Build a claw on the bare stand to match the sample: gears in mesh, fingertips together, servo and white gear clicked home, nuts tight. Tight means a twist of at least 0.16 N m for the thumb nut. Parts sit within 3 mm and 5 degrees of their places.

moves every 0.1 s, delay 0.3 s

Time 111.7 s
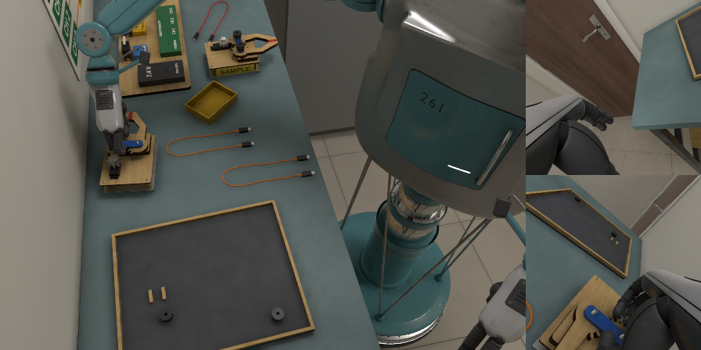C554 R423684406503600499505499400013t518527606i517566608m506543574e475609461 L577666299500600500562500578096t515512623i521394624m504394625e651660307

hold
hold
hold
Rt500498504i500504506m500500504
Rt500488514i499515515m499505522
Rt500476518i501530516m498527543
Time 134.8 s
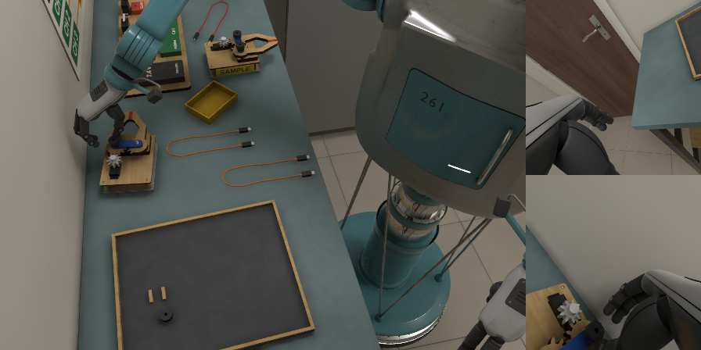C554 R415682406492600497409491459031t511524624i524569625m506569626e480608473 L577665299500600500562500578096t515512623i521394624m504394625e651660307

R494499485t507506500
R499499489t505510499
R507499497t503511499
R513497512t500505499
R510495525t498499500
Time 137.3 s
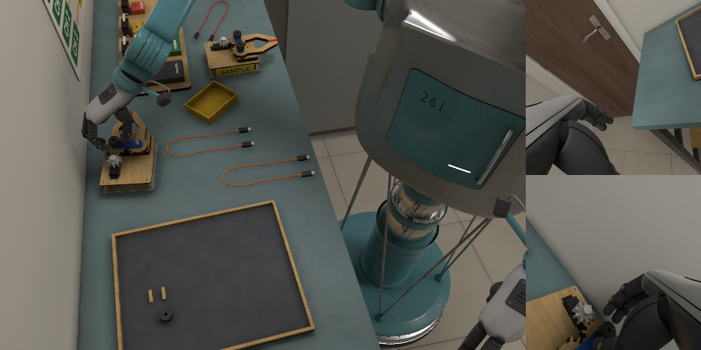C554 R418682406492600496409491459030t515524624i524569625m506569626e481608474 L577666299500600500562500578096t515512623i521394624m504394625e651660307

R495501506
R489501510
R486500509
R487500503
R493500496
R500500492
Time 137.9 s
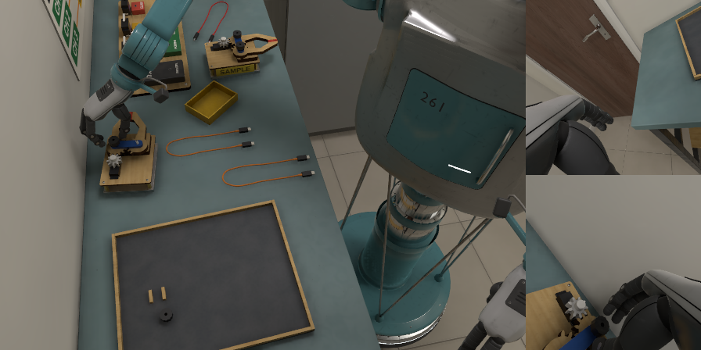C554 R415682408492600497409491459030t515524624i524569625m506569626e481608474 L577666299500600500562500578096t515512623i521394624m504394625e651660307

R506499492
R510499490
R508499487
R504499484t505501501
R498499483t506503500
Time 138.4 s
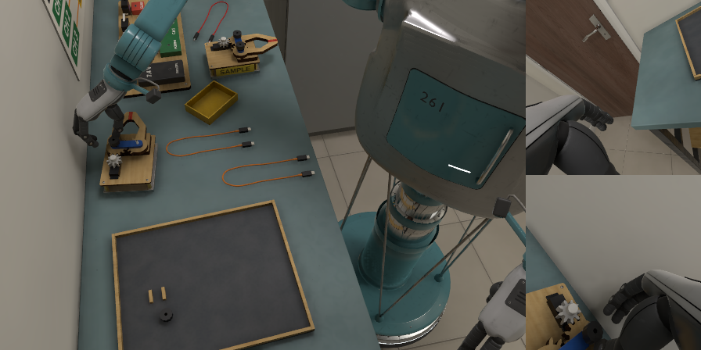C554 R414682407492600497409491459030t512524624i524569625m506569626e480607472 L577666299500600500562500578096t515512623i521394624m504394625e651660307

R494499485t507507500
R499499489t506511499
R507499497t503511499
R513497512t500505499
R510495525t497499500
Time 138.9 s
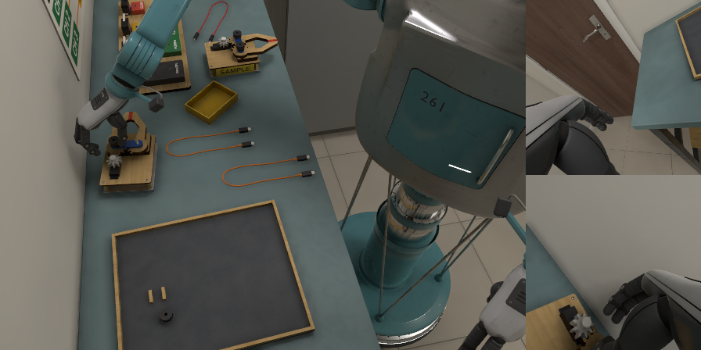C554 R415682400492600497409492459035t517519625i524569625m506569626e478607468 L578666299500600500562500578096t515512623i521394624m504394625e651660307

R493499525t497497500
R478504516
R482505504
R496502495
R506500492
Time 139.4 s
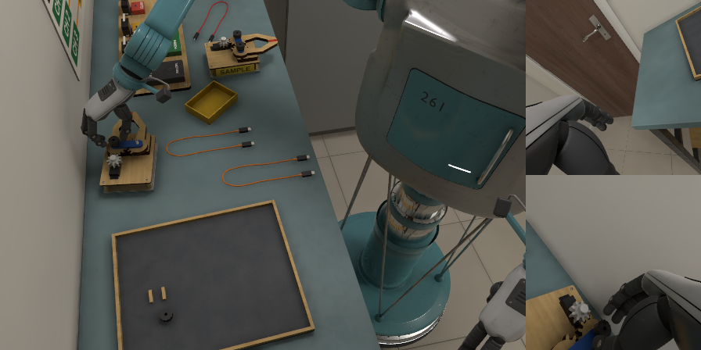C554 R416681408492600496409491459029t516525624i524569625m506569626e481608474 L578665299500600500562500578096t515512623i521394624m504394625e651660307

R510499490
R508500486
R504500484
R498500483t506503500
R494499485t508507500
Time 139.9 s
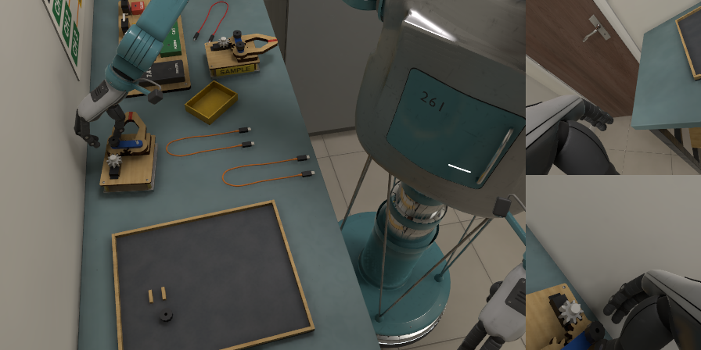C554 R415682406492600497409491459032t511523624i524569625m506569626e480607472 L577665299500600500562500578096t515512623i521394624m504394625e651660307

R499499489t506511499
R508499497t503512499
R513497512t499505499
R510495525t497499500
R493499524
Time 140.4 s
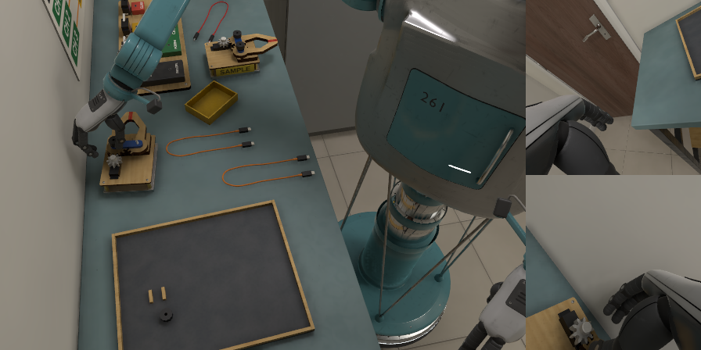C554 R416682399492600497409491459030t518524624i524569625m506569626e478607469 L577666299500600500562500578096t515512623i521394624m504394625e651660307

R478504516
R482505504
R496502495
R506500492
R510500490
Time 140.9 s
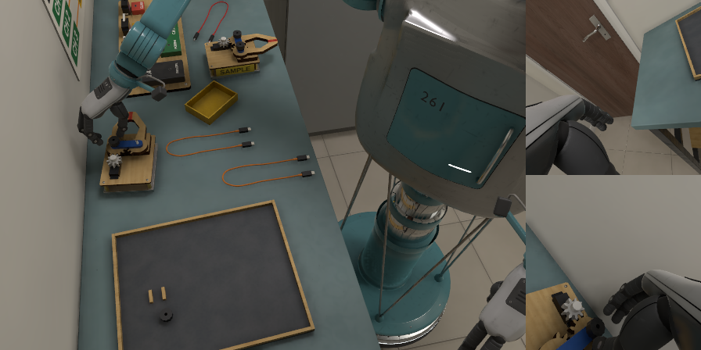C554 R413681408492600496409491459029t516525624i524569625m506569626e481608473 L577666299500600500562500578096t515512623i521394624m504394625e651660307

R508500487t503499500
R504499484
R498499482t507502500
R495499484t508506500
R499499488t507510500
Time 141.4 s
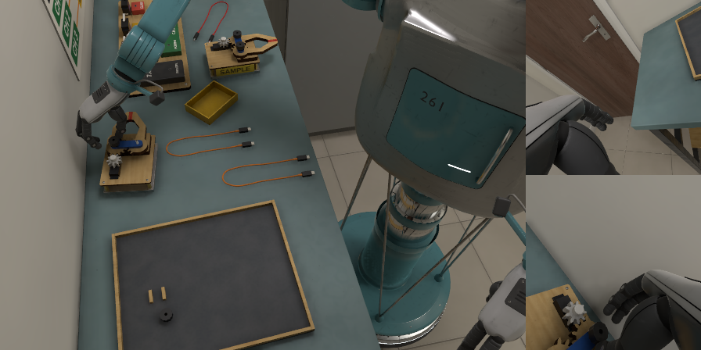C554 R416682405492600497409492459034t510521624i524569625m506569626e480608471 L577665299500600500562500578096t515512623i521394624m504394625e651660307

R507499495t503511499
R512500504t500505499
R510500512t497500500
R504501516
R499501515t498498500
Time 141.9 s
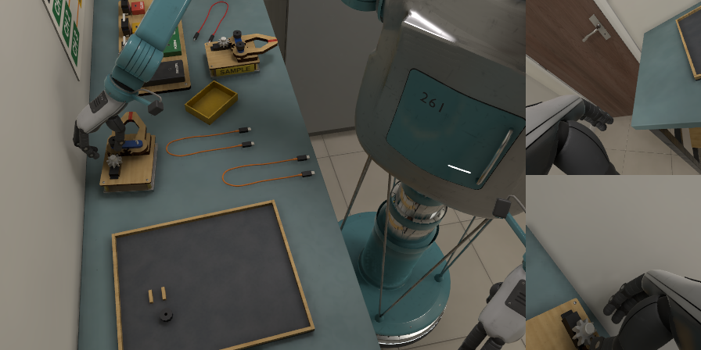C554 R417681399492600497409491459029t518526624i524569625m506569626e479608470 L577666299500600500562500578096t515512623i521394624m504394625e651660307

R498501510
R499500504
hold
hold
R495500506
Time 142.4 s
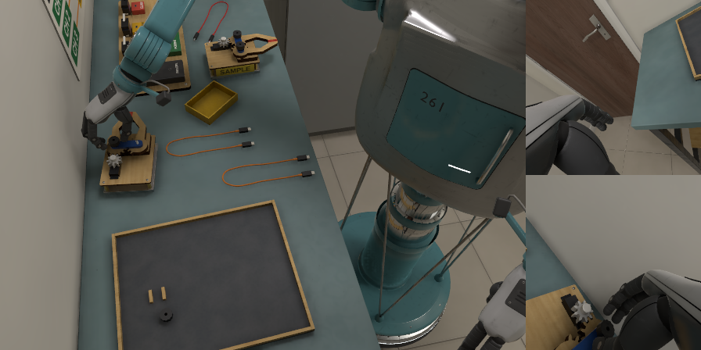C554 R418682406492600496409491459030t516525624i524569625m506569626e481608474 L577666299500600500562500578096t515512623i521394624m504394625e651660307

R489500511
R486500509
R486500503
R493500496
R501500493
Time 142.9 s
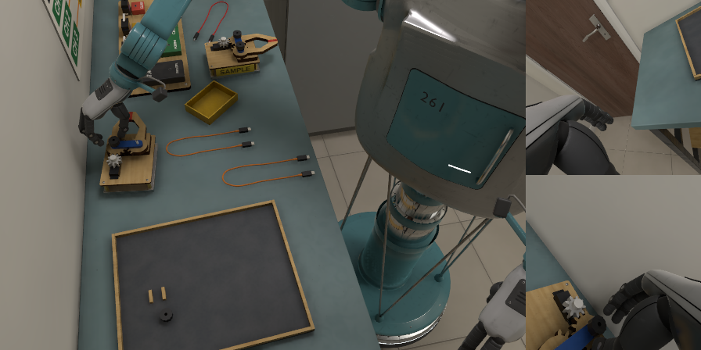C554 R415682409492600496409491459030t516524624i524569625m506569626e481608474 L577666299500600500562500578096t515512623i521394624m504394625e651660307

R507500491
R509500490
R508499487
R504499484t505500501
R498500483
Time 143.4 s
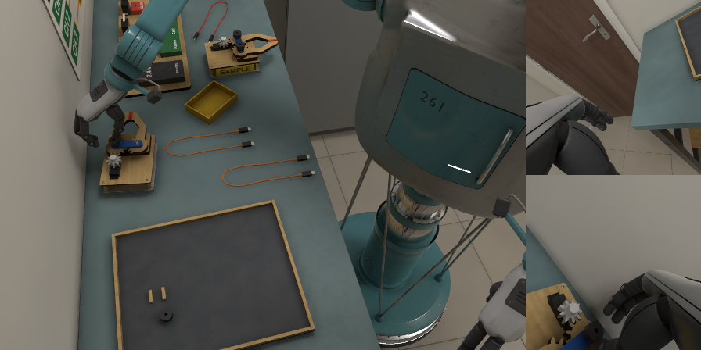C554 R415682407492600497409491459031t511524624i524569625m506569626e480608472 L577665299500600500562500578096t515512623i521394624m504394625e651660307

R494500484t508506500
R499499489t506511499
R507499495t503512499
R512500504t499505499
R510500512t497499500
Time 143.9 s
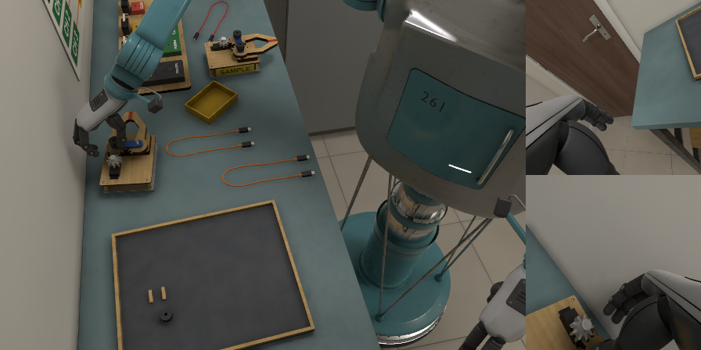C554 R415682399492600497409491459032t518522625i524569625m506569626e478608468 L577666299500600500562500578096t515512623i521394624m504394625e651660307

R504501516
R500501515
R498500510
hold
hold
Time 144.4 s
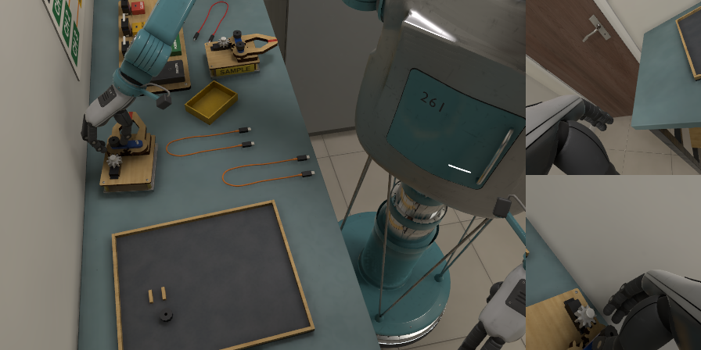C554 R418682405492600496409491459029t516525624i524569625m506569626e481608473 L577666299500600500562500578096t515512623i521394624m504394625e651660307

hold
R495500505
R489500510
R486500509
R486500503
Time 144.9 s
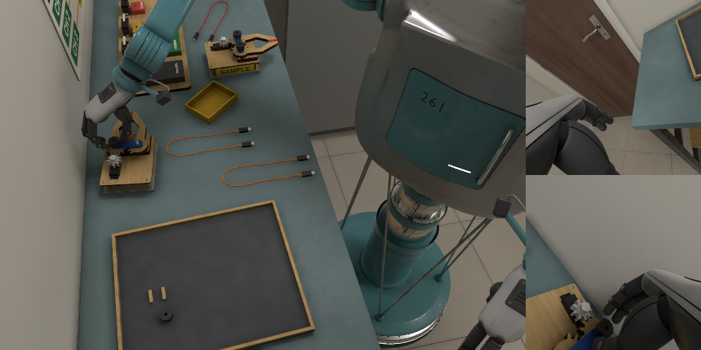C554 R417682406492600497409491459030t516525624i524569625m506569626e481608474 L577666299500600500562500578096t515512623i521394624m504394625e651660307

R493500497
R501500493
R507500492
R509500490
R508500487t503499500
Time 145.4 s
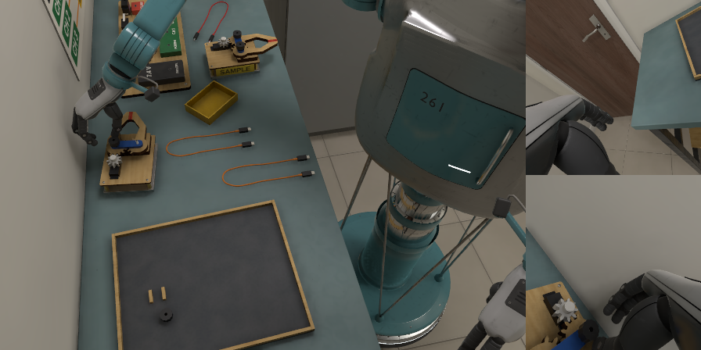C554 R413682408492600497409491459030t514525624i524569625m506569626e480608472 L577666299500600500562500578096t515512623i521394624m504394625e651660307

R505500484
R499500483t507502500
R495500484t509506500
R499499488t508510499
R507499495t504512499
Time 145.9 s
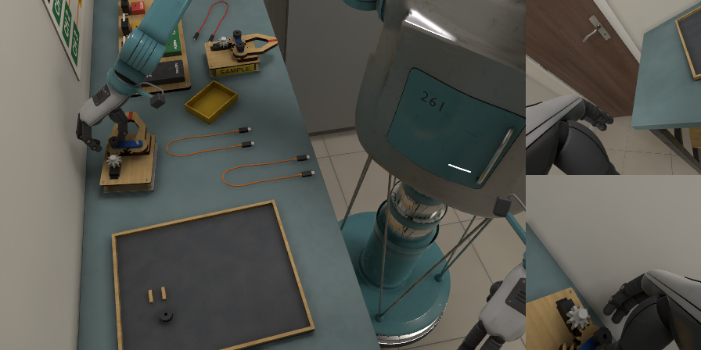C554 R416682402492600497409492459039t512516625i524569625m506569626e479608470 L578665299500600500562500578096t515512623i521394624m504394625e651660307

R512500504t499504499
R510501512t497500500
R504501516t496498500
R499500515
R498500510
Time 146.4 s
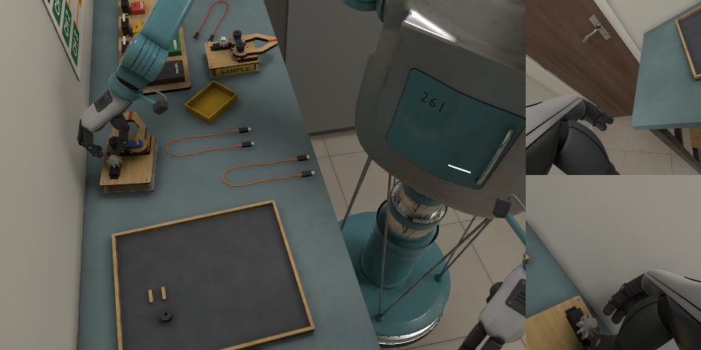C554 R418682402492600497409491459028t518526624i524569625m506569626e480608471 L578666299500600500562500578096t515512623i521394624m504394625e651660307

hold
hold
hold
R499500499502499496500t500501500m500498499
R499500499504497492500t500505500i500498500m500496499
R499500499503494493500t500501500i500499500m500499500
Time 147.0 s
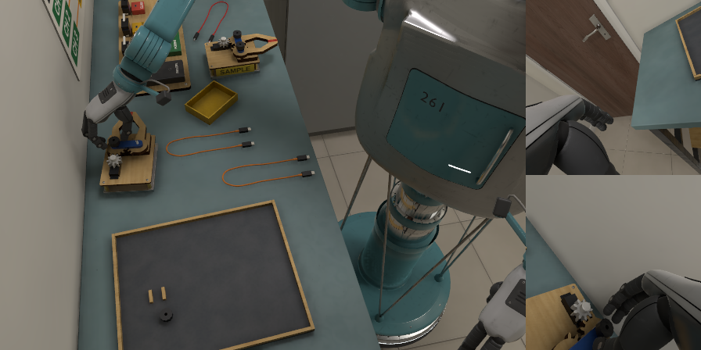C554 R418682406492600496409491459030t515525624i524569625m506569626e481608474 L577666299500600500562500578096t515512623i521394624m504394625e651660307

R500500499501491497500t500499500m500501500
R500500500500484499500
R500500501500477500500
R500500501500473500500
R500500500500471500500
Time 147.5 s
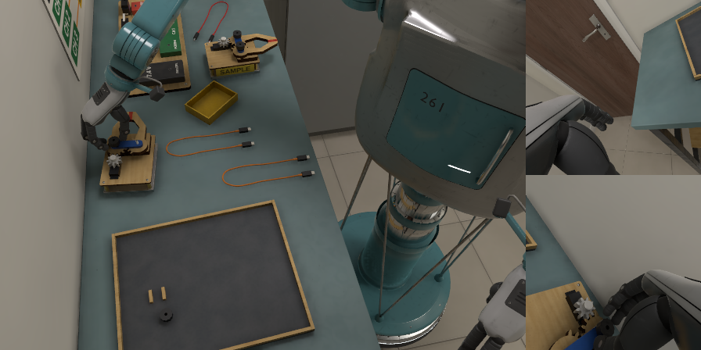C554 R418682405500600500414500449027t515526624i524568625m506568625e480608472 L577666299500600500562500578096t515512623i521394624m504394625e651660307

R500500500500469500500
R500500500500468500500
R500500500500466500500
R500500499499465500500e488502477
R500500499499468500500
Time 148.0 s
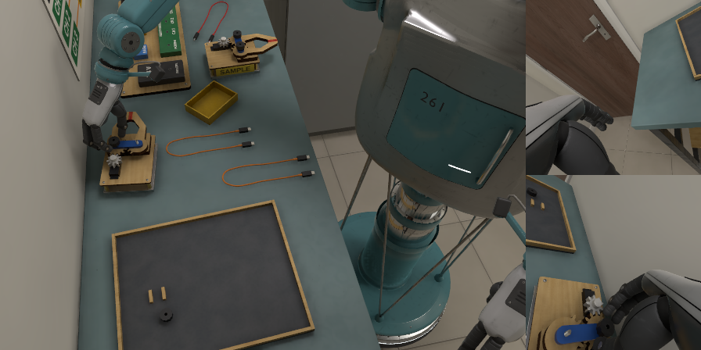C554 R418682406501600501449501414028t515525624i524568625m506568625e479608470 L577666299500600500562500578096t515512623i521394624m504394625e651660307

R499498498499473501500
R501500499500483500500
hold
hold
hold
